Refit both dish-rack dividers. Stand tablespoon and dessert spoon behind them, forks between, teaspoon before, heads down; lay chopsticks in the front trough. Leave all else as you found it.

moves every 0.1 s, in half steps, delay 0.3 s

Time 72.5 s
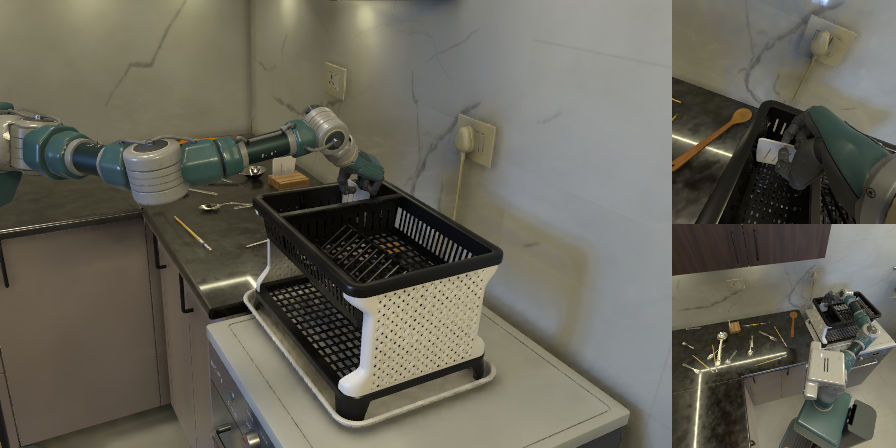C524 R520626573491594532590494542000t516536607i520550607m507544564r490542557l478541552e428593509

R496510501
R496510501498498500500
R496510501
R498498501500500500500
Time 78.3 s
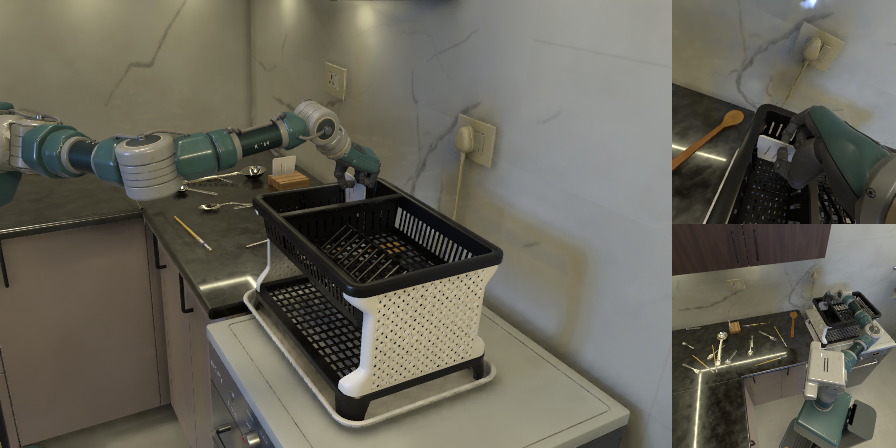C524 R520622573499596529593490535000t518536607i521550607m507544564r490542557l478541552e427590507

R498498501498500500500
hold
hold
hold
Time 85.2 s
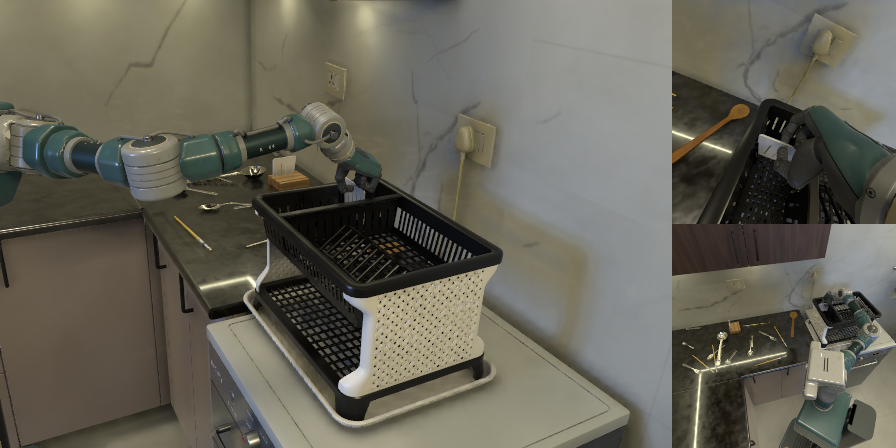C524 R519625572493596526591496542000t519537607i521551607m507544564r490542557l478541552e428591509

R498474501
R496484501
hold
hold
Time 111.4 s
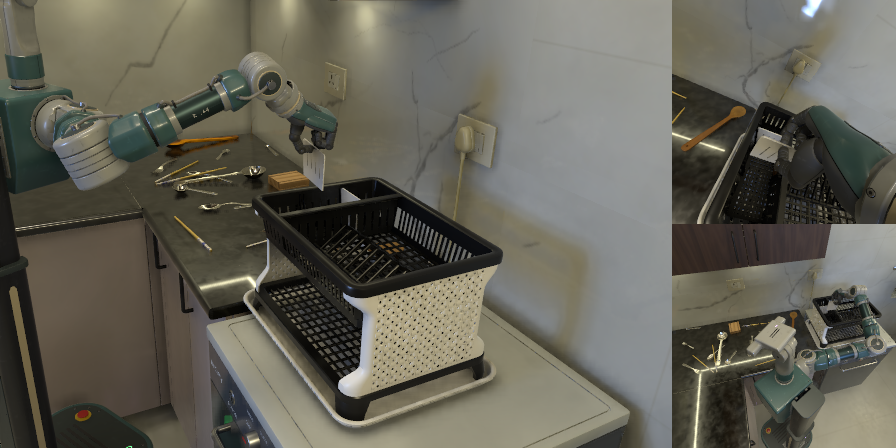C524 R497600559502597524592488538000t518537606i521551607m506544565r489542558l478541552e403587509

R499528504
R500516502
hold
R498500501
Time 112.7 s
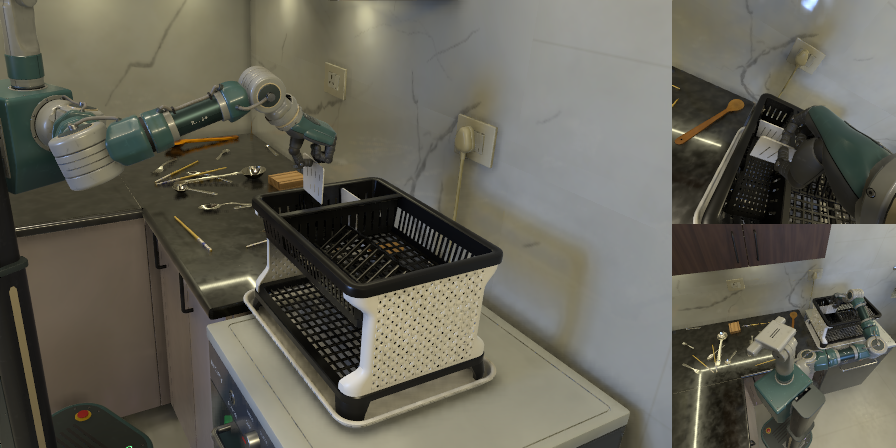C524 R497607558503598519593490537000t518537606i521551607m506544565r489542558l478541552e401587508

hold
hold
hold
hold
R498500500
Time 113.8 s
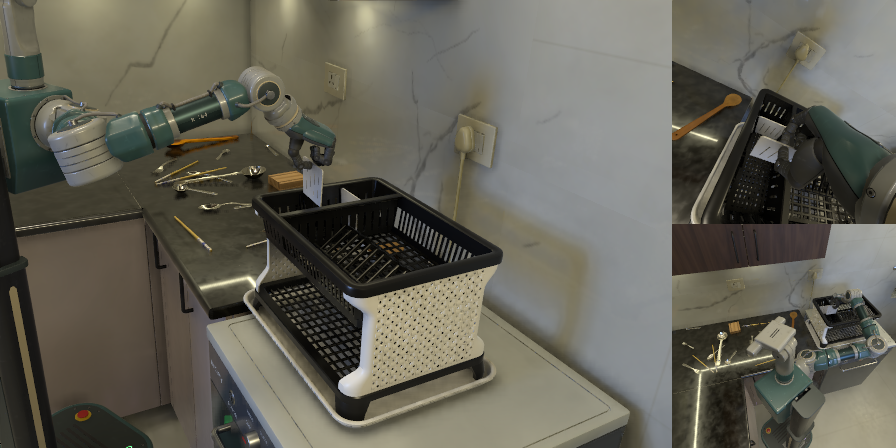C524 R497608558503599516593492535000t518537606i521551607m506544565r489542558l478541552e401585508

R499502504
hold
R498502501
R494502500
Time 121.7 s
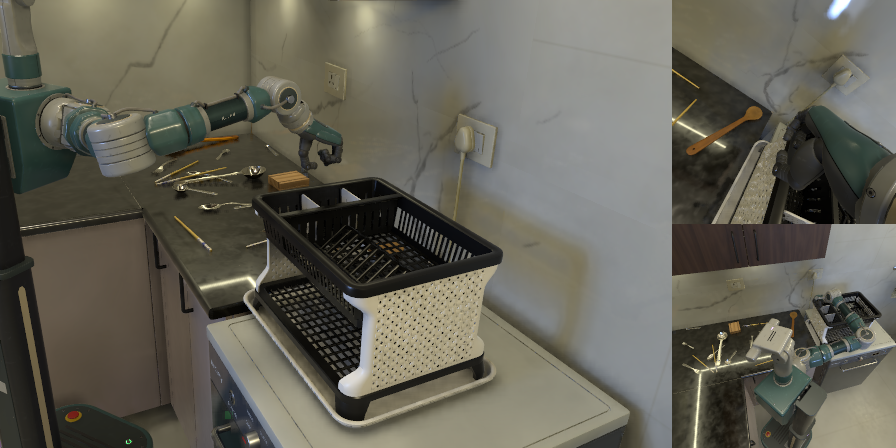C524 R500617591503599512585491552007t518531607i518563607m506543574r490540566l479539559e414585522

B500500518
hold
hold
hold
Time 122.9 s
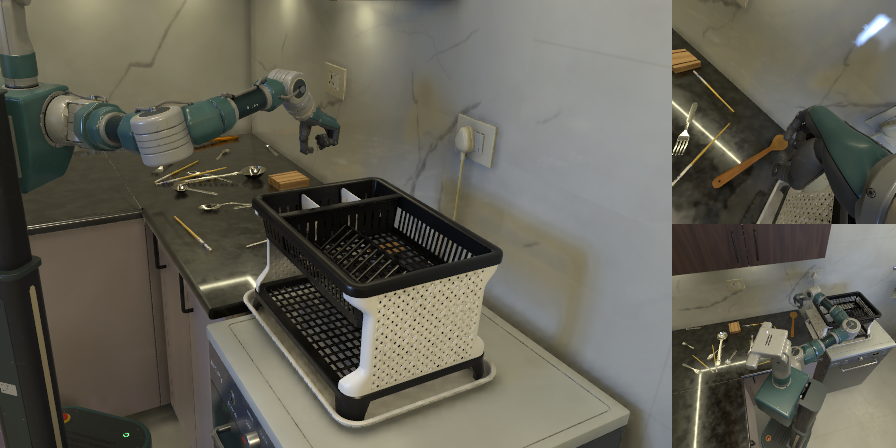C524 R496620623500599512571492569010t518529607i518565608m506544574r490540566l479539559e425586538

R433564578498466501500
R433564578500466502500
R434564576500466502500
R434562576498468501500
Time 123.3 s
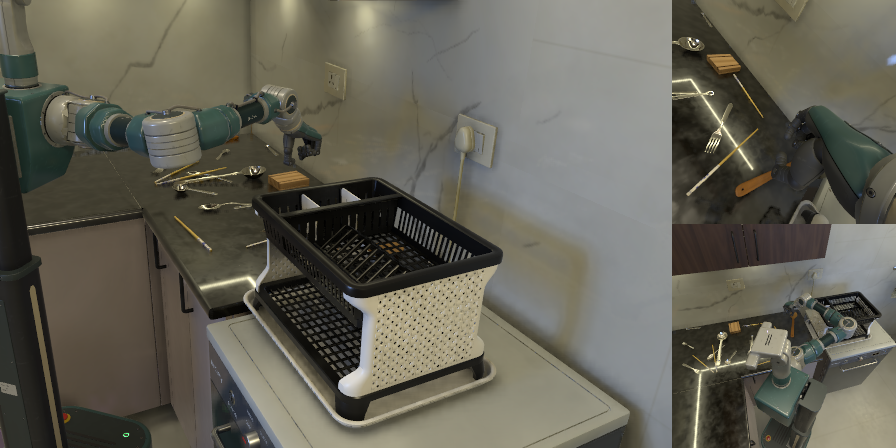C524 R483633637496599509554494584012t518528607i518566608m506544574r490540566l479539559e429589541

R434562576498468500500
R434564576498466500500
R434564576498466500500
R434564576498466501500
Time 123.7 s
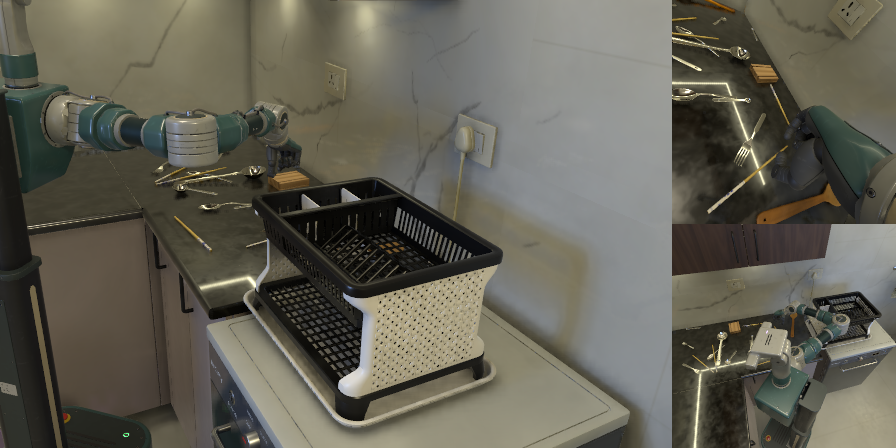C524 R468647654493600507531496595012t518528607i518566608m506544574r490540566l479539559e437591550

R432562574500466502500
R432562574500468500500
R432562574499468498500
R432562574498466500500
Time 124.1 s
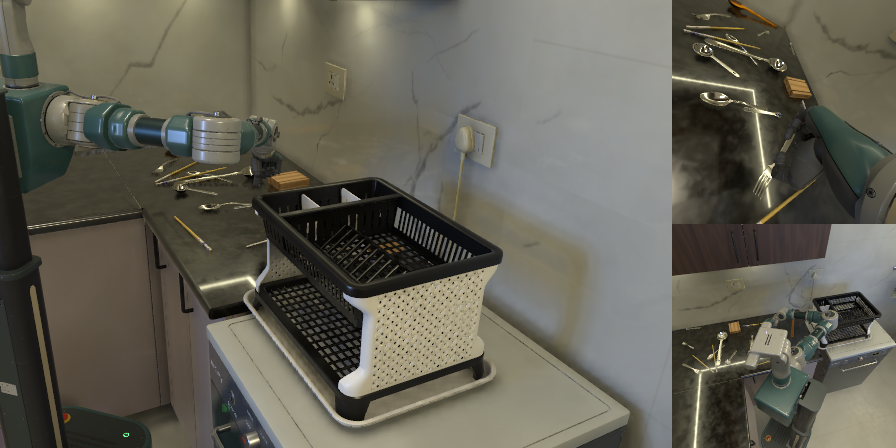C524 R454661670492600503506498600012t518528607i518566608m506544574r490540566l479539559e446595565

R434562574498468500500
R437558569498470500500
R450546553500476500500e504528575
R464530538500482498500e501516556
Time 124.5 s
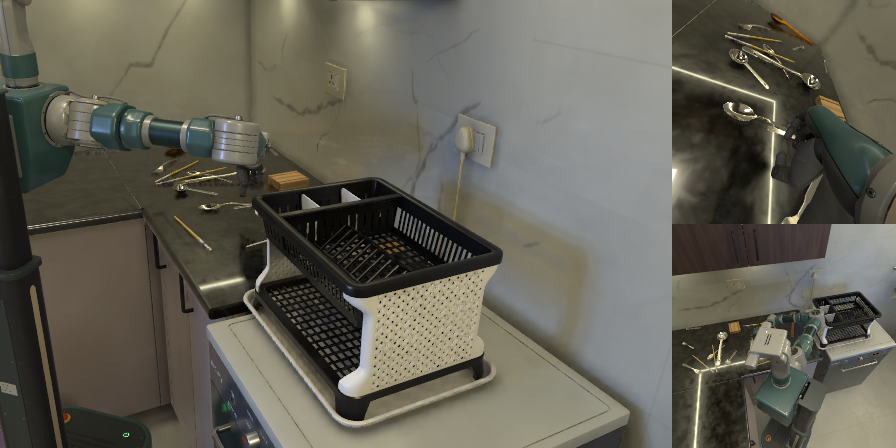C524 R440675686491600499481499598012t518528607i518566608m506544574r490540566l479539559e453602585

R479512519
hold
hold
hold
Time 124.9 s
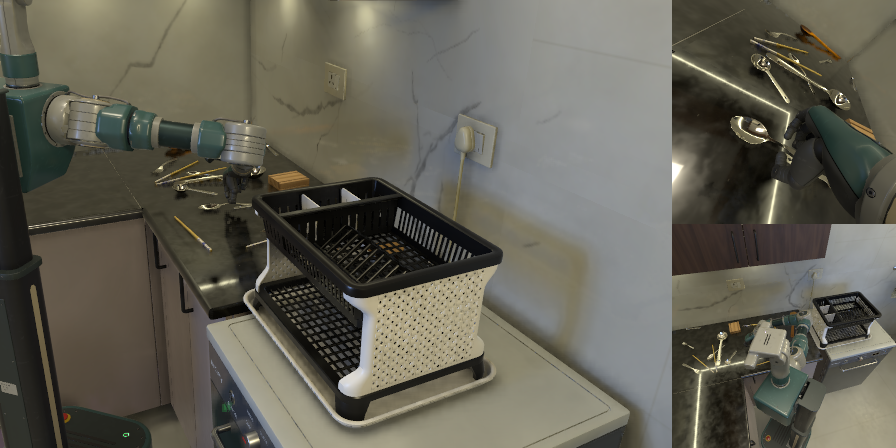C524 R429686698492600496463500593012t518528607i518566608m506544574r490540566l479539559e454609602

hold
hold
hold
hold
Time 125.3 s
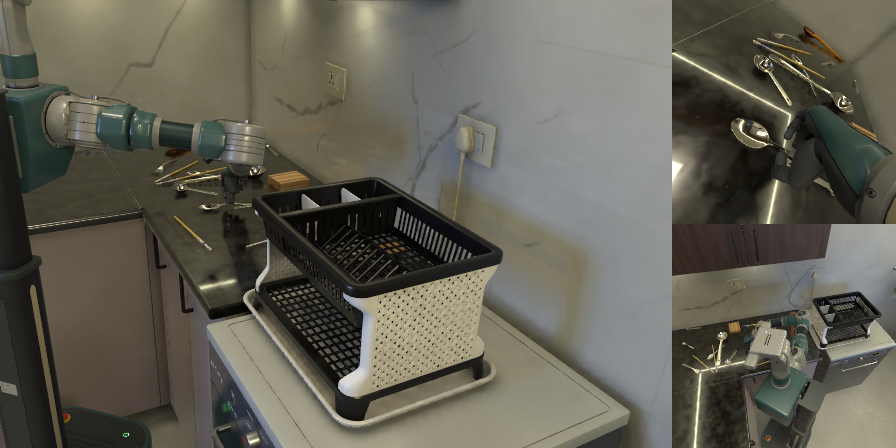C524 R428686699492600496462500593012t518528607i518566608m506544574r490540566l479539559e454609603

R497498495
hold
R497498495
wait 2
R498500500500498500500
R500500500
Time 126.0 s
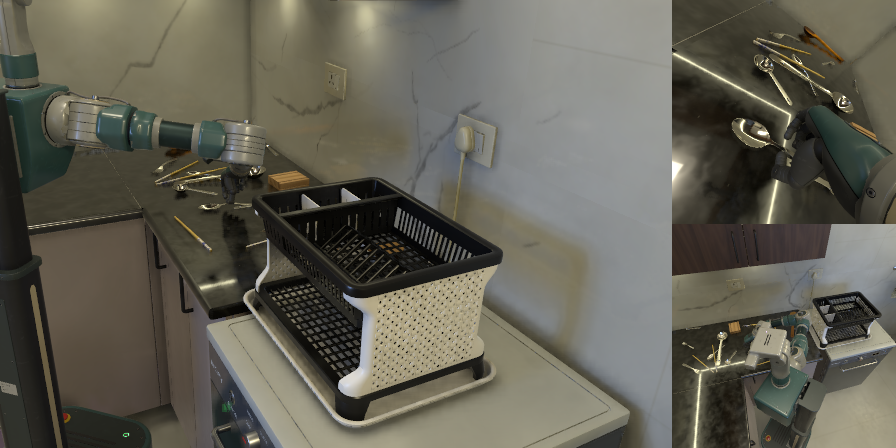C524 R428686698492600496462500593012t518528607i518566608m506544574r490540566l479539559e454609602

R504502501502498500500
R504504501502498500500
R500506500500498500500
R498508501
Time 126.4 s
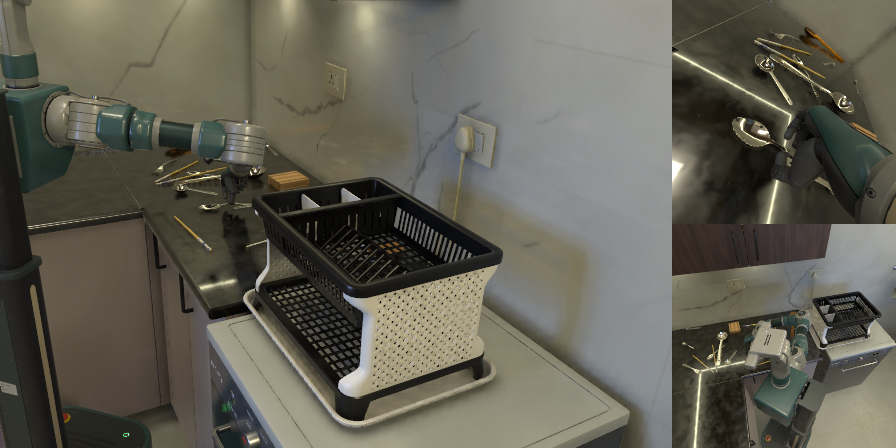C524 R429686698492600496461500592012t518528607i518566608m506544574r490540566l479539559e454609602

R498510500
R499510498
R497508497
R496508499
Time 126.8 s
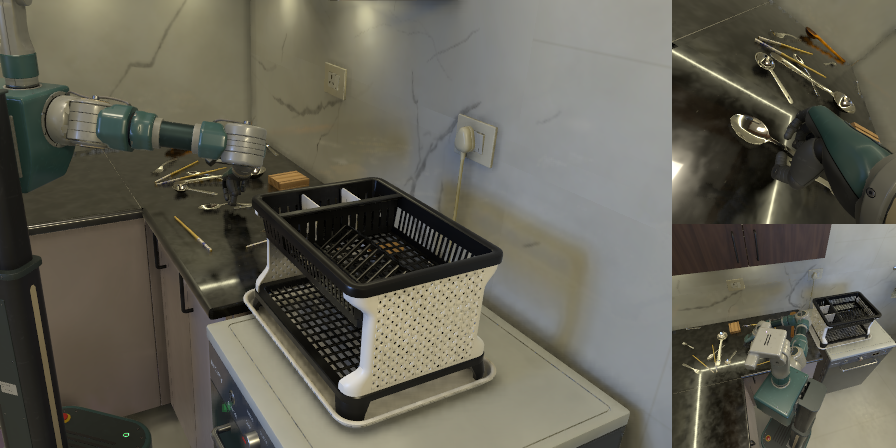C524 R429688699492600497460500592012t518528607i518566608m506544574r490540566l479539559e453610603

R498508500
R498510500
R496510499
R496508499
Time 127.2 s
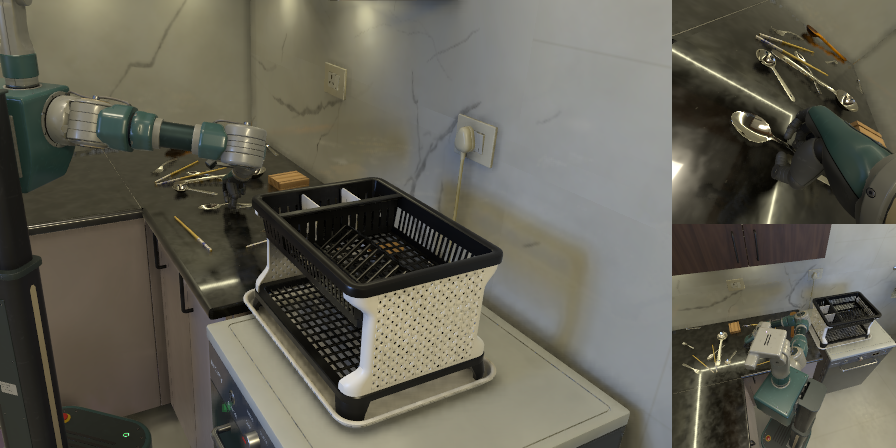C524 R429690698492600497460500592012t518528607i518566608m506544574r490540566l479539559e453611604

R496498499
R499498498
hold
hold
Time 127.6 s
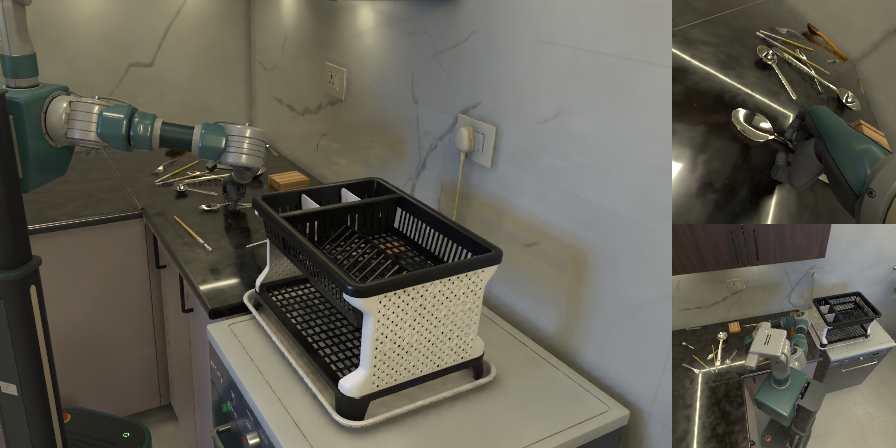C524 R429692699492600497460500592012t518528606i518566608m506544574r490540566l479539559e453611604

hold
hold
R497486497t500501500i500498500
R497478497t500505500i501495500
R496482499i501495500
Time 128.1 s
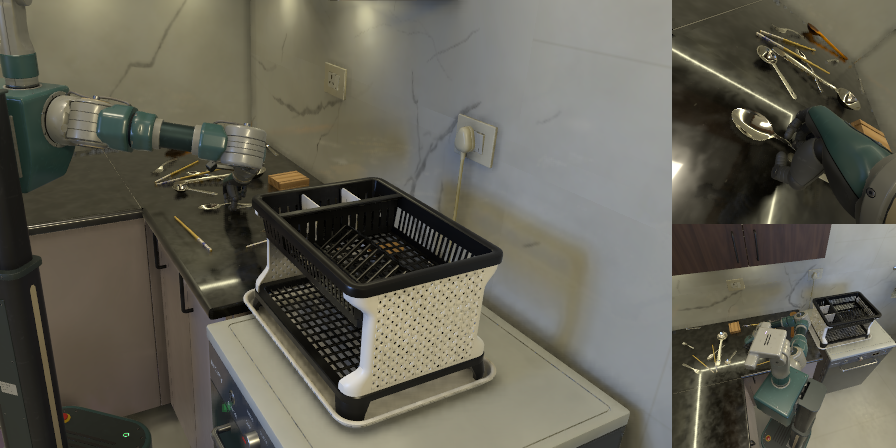C524 R430692698492600497460500592012t518528607i518566608m506544574r490540566l479539559e453611604

Ri501495500
Rt500502500i500495500
R498500500i500495500
Rt500502500i500495500
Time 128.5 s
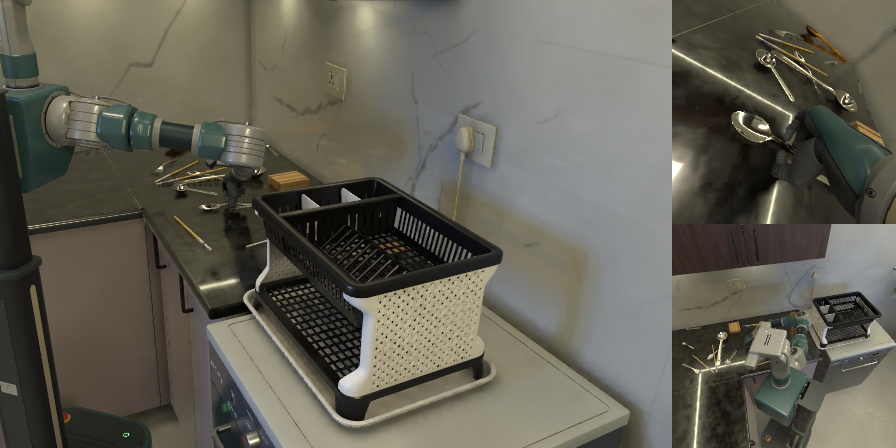C524 R430689698492600497460500592006t518532607i518562608m506544574r490540566l479539559e453610603

Rt500503500i501494500
Rt500503500i501494500
Rt500499499i500499499
Rt500501498i500498497
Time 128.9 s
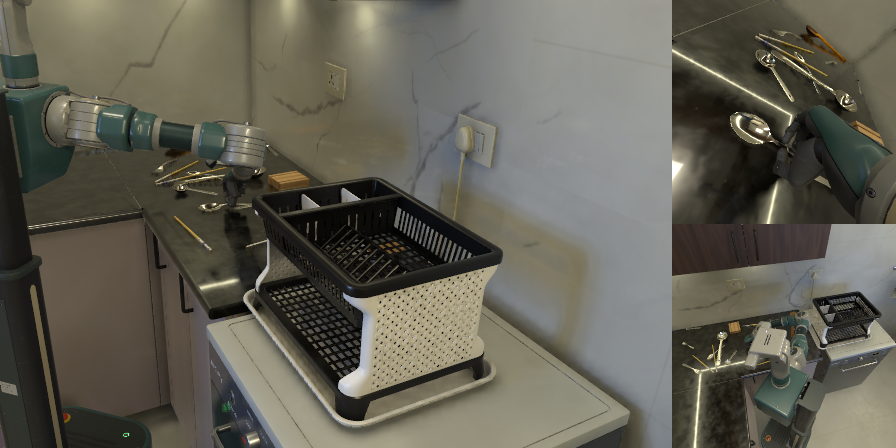C524 R430689698492600497460500592001t518534607i519556608m506544574r490540566l479539559e453610603

Rt500503498i500497497m500500497r500500498l500500498
Rr500500497
R496494499t500504499m500500497l501500497
R496482499i501496499m500500497r500500497
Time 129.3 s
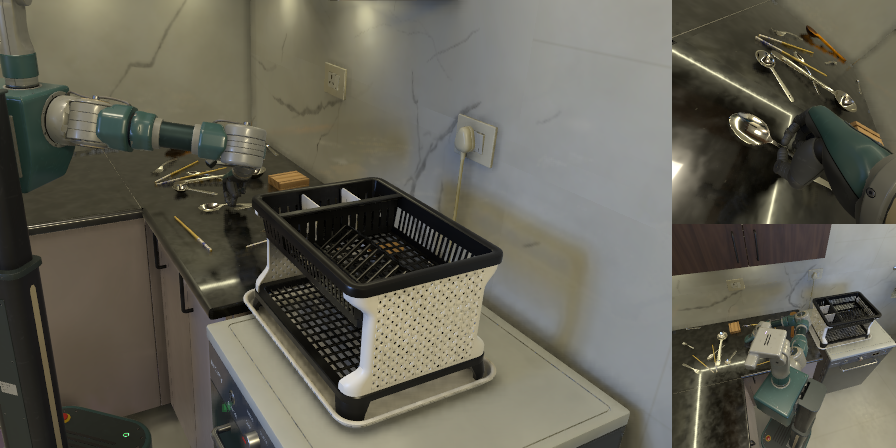C524 R430689698492600497460500592000t518535606i519554608m506543574r490540566l479539559e453610603

R496464499t501504498m500500497l501501498
R497438497t501506497i501495498m500500497r500501497l500501498
R499418496t501507497m500500497l500501498
R505408487500504498500i501496498m500500497r500501497l500501498
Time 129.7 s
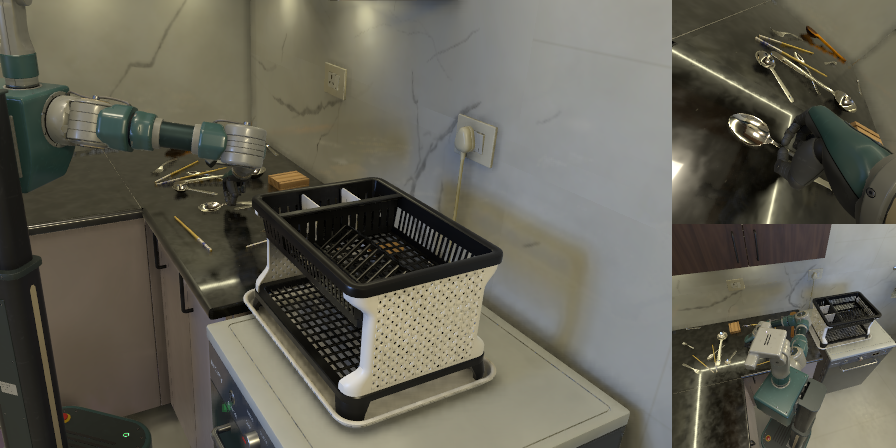C524 R430688698492600497460500592000t517535607i519553607m506544570r490540562l479539556e453610603

R516410469501510494500m500500497l500501498
R537420441501520488500i501495498m500500497r500501497l500501498
R553430420502528482500t501505497i500494497m500501498l500501498
R558434409503532480500r500501498
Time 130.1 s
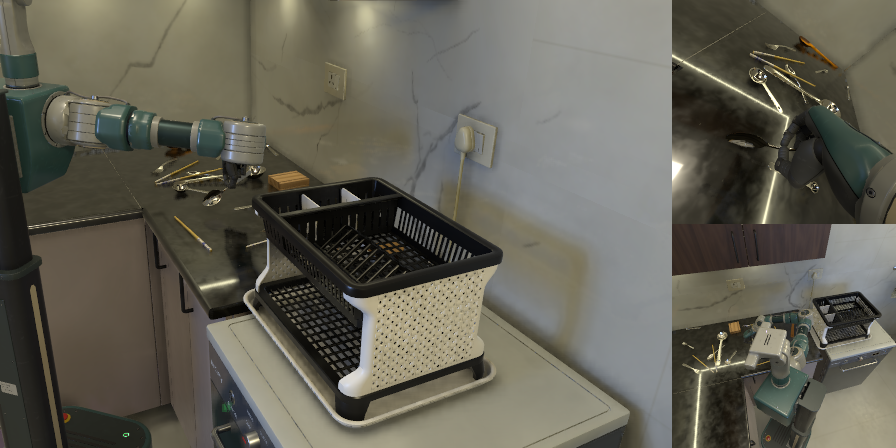C524 R430672697492600497461500592000t518538606i520551608m506544566r490541559l478540554e454606598

R558434409501532480500t501507497i500494496m500501499r500501499
R559436412499532479500t501507497e467486409
R559438414497532481500
R559438414497532481500
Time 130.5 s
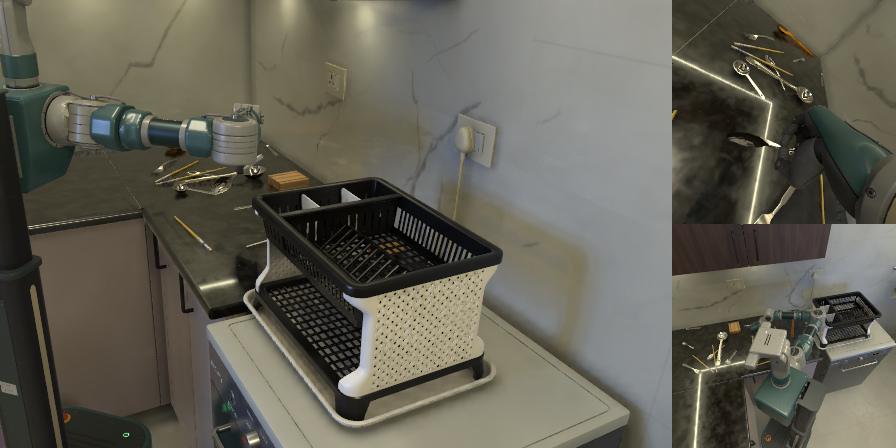C524 R442656682504600500479501598000t518538606i519551608m506544563r490542556l478542551e451599578

R559438412495532480500
R559436412495532480500
R561436414493532480500e465496450
R561438414490532481500e472500464
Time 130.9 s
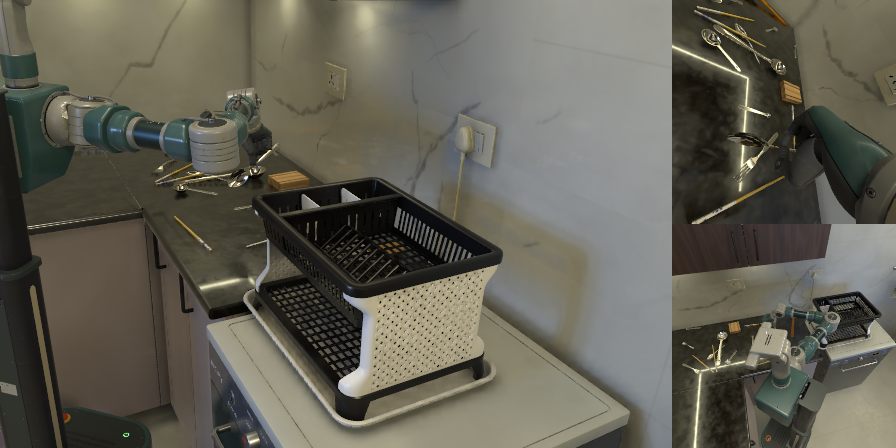C524 R456643664518598496504503600000t518538606i519551608m506545563r490543556l478542551e443597559

R560438416490532481500
R562436417490532481500
R562438417488532483500
R562438417488532483500
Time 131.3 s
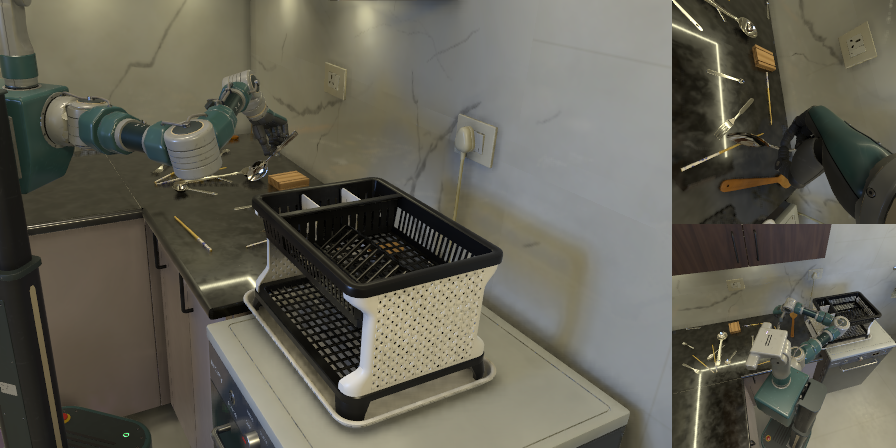C524 R470629644530594486528505596000t518538606i519551608m506545563r490543556l478542551e436596548

R562438417485532484500
R562436417485532484500e496486499
R564436417485532484500e501486504
R564438417483532485500e504484507
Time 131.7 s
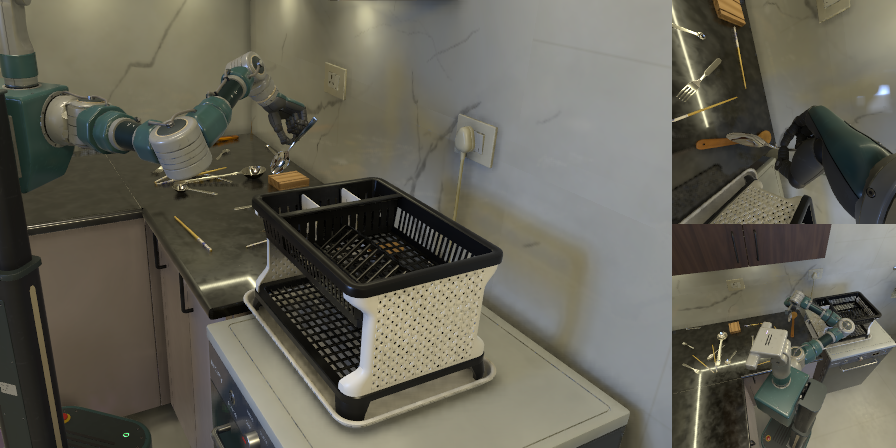C524 R484615625537588471551506586000t518538606i519551608m506545563r490543556l478542551e431593543

R566442416483532487500
R569456414481534487500
R572472409479536486500
R575488407478536488500
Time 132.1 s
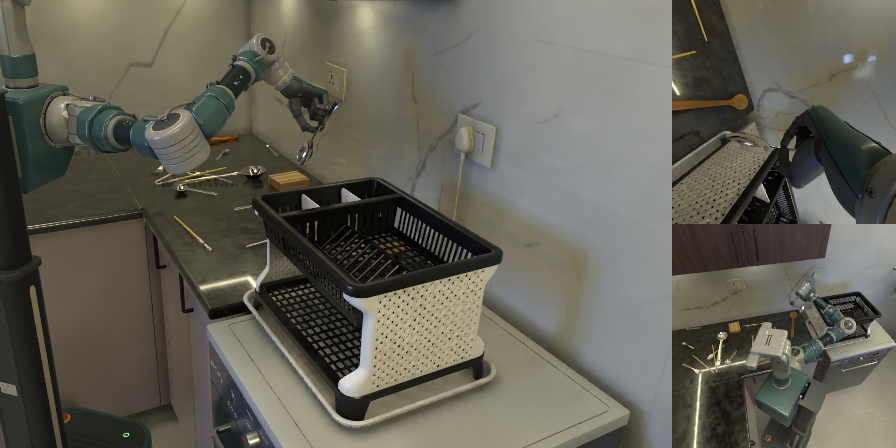C524 R499601606537580453571508570000t518538606i519551608m506545563r490543556l478542551e431589543

R577500406478536490500
R577506406477536492500
R572508411477534492500
R557510428481526495500
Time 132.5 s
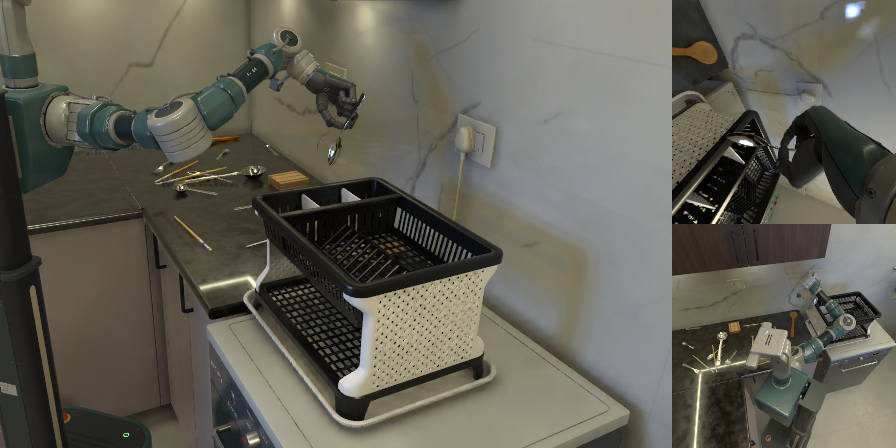C524 R514594586529569434587510548000t518538606i519551608m506545563r490543556l478542551e432584545

R541510450486518497500
R520506476492510498500
R503502495497502497500
hold
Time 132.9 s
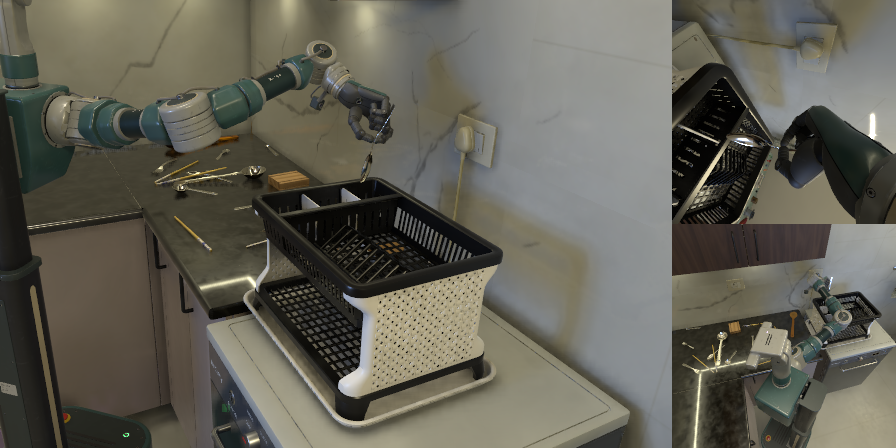C524 R529595566513557419597511524000t518538606i519551608m506545563r490543556l478542551e436582551

hold
hold
hold
hold
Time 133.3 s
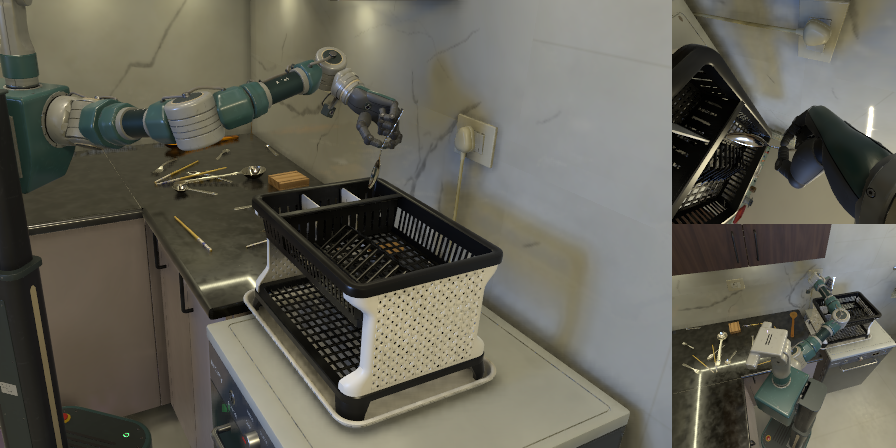C524 R532596563510554417598511519000t518538606i519551608m506545563r490543556l478542551e437582552

R497498503
R497498505
hold
hold
R497498503502502500500
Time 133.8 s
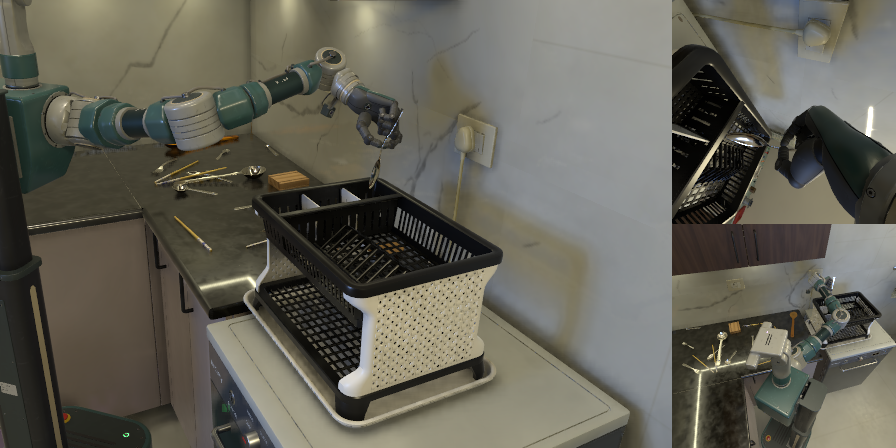C524 R532596563511554417598511519000t518538606i519551608m506545563r490543556l478542551e437582552

R497498505513506497500
R496498509525512492500
R495510511532516489500
R495528511533518490500
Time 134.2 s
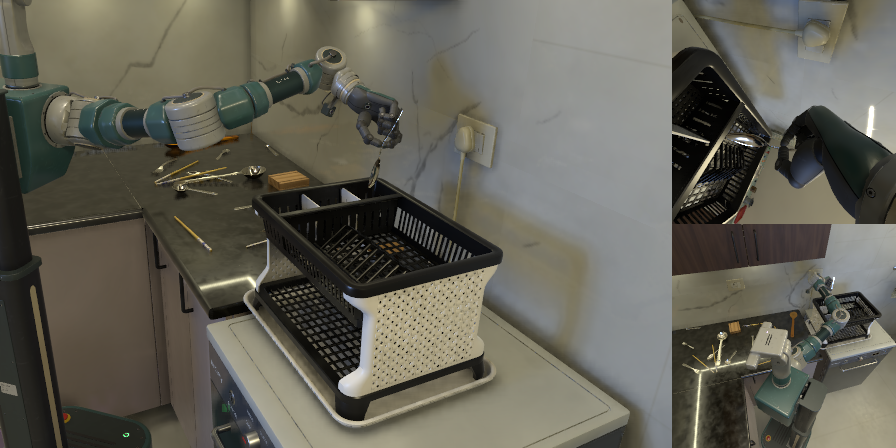C524 R532596564510556417598510518000t518538606i519551608m506545563r490543556l478542551e437582553

R496548507522512493500
R499562506
R501568504
R502566507
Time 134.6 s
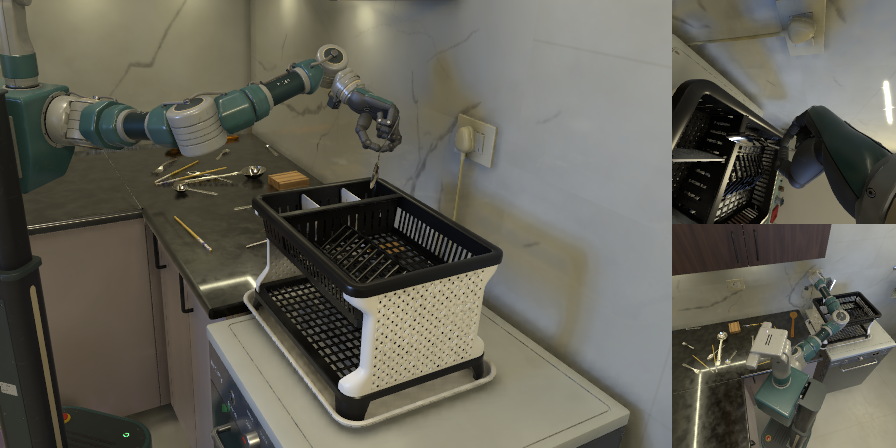C524 R531601566505572431600500508000t518538606i519551608m506545563r490543556l478542551e438585552

R502560507
R502552507
R502542507
R502530507t502505498i501495497
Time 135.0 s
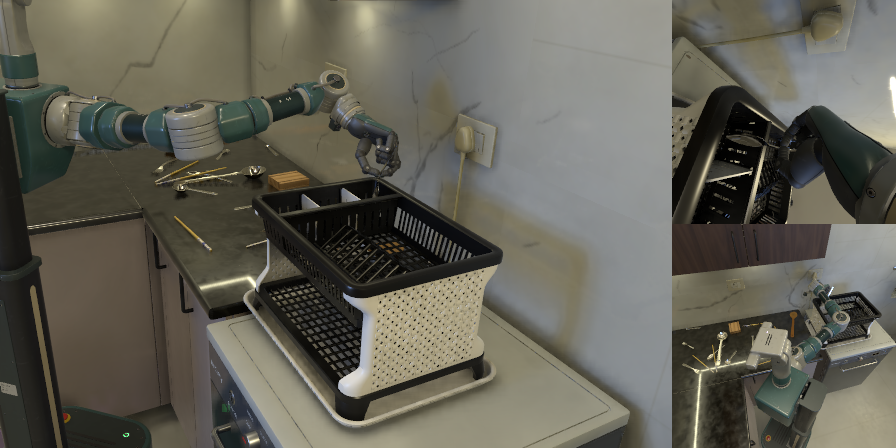C524 R532615567505573432600500508000t518538606i519551608m506545563r490543556l478542551e437587551

R499514504t500502499i500498499
R498502501t500499500i500501500
R498496500t500498500
R498494500t500497500i500503500
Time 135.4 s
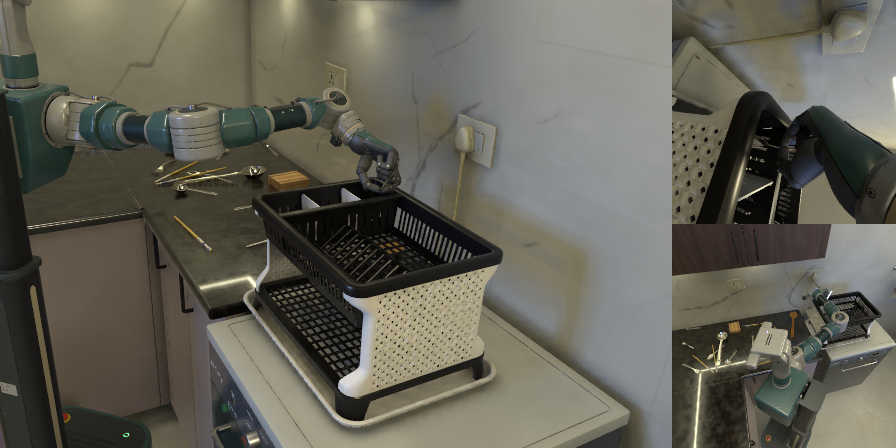C524 R533624568505573432600500508000t518538606i519551608m506545563r490543556l478542551e437588551

Rt500493501i499510500m500499505r500499502l501498502
Rt500491501i499512500m500499506r500498506l500499503
Rt500495501i499509500m500500506r500499504l501498506
Rt500499500m500500506r500499503l500499504
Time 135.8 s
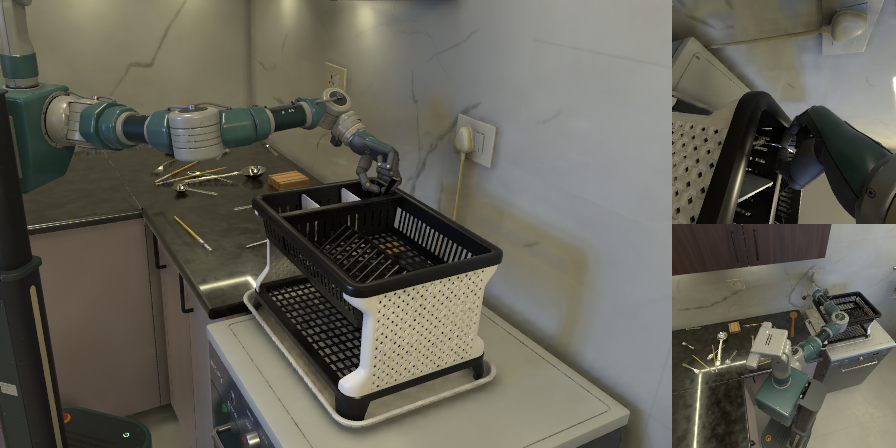C524 R533623568505573432600500508000t518535606i519553608m506545563r490543556l478542551e437588551

Rt500501499m500500505r500500502
Rm500499504l500500502
R496484507r500500502
R496462517t500501500i500498500m500500501r500499504l501500503
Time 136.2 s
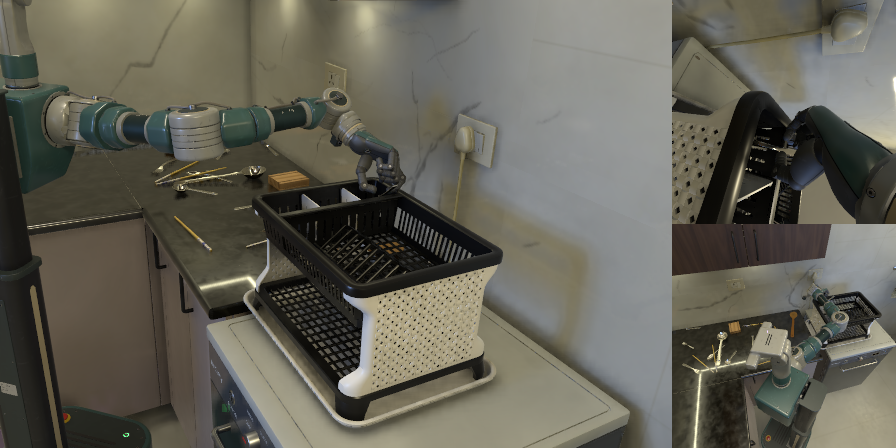C524 R533623568505573432600500508010t518529607i518564608m506544571r490541561l478539556e437588551

R488444530502496500500t500502500i500497499l501500502e509504513
R482438541504492501500t500501500i500499499e508506510
R459448556508476500500t500501500e493504488
R433466572514458501500
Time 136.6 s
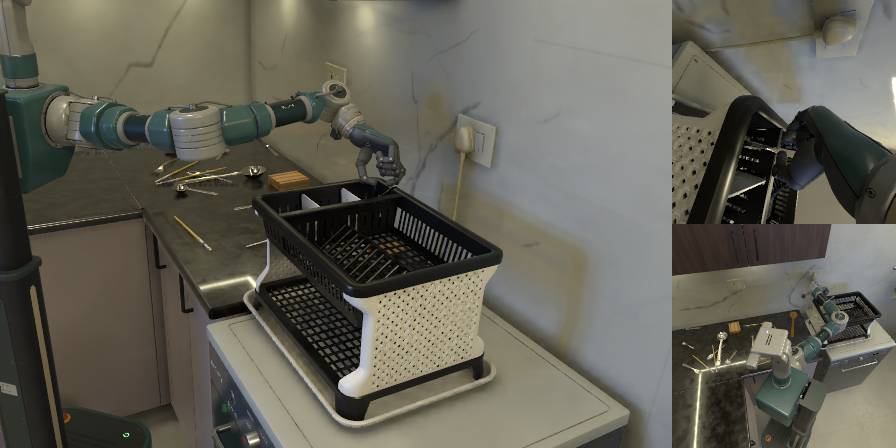C524 R533618571506573432600500508008t518530606i518563608m506543574r490540565l479539559e438588552

R412478579520448503500
R407488584521444505500
R406496588518442509500
R407502590518442511500
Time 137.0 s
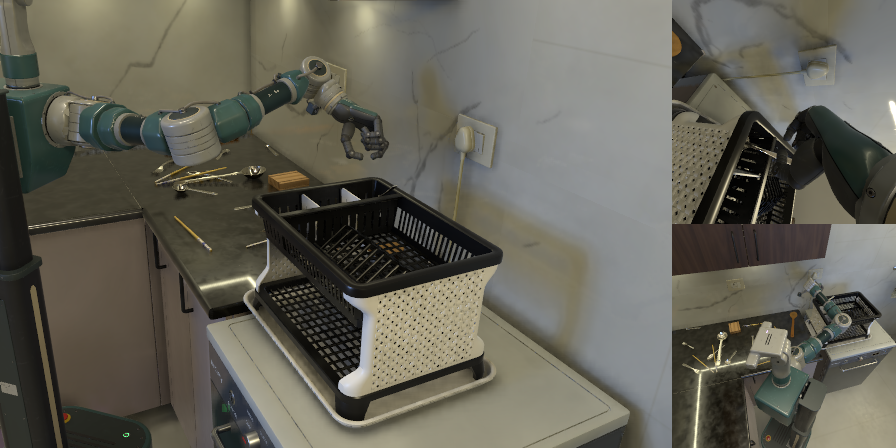C524 R523609584519578441595499530007t518532606i518563607m506544574r490540566l479539560e435588548

R409506591518444511500e484532482
R409508591516448512500
R409510591513450514500
R410512589513450516500
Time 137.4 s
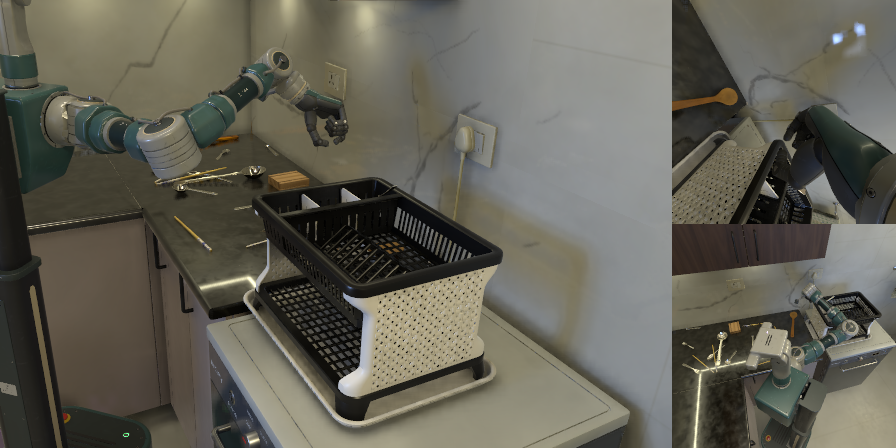C524 R504608603535586464575498566007t518532606i518563607m506544574r490540566l479539560e427591539

R412516589511452515500
R413520592509454515500e520520517
R413524592507456514500
R414526590506458516500
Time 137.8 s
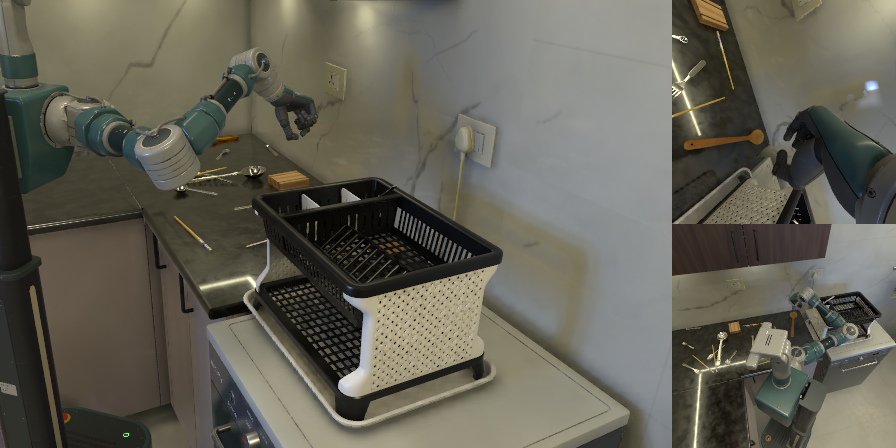C524 R485611622536592485546497589007t518532606i518563607m506544574r490540566l479539560e427596538

R414528590504460516500
R414530590505462514500
R416532588503466513500
R419534587501468513500e544506556
